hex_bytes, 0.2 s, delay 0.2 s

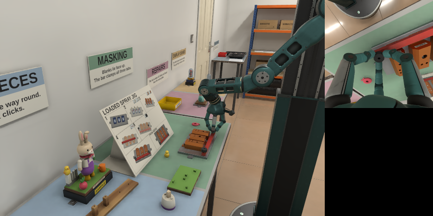R 274 553 1136, -4 100 -2, -97 -5 -24, 21, tips 0 -19 151, 17 10 152, -16 9 152. Base. Camera 601, 0 36 93, 100 0 0

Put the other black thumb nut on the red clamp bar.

8058088028147FBD75F458008008007FF7FF80C80180C80C800800800
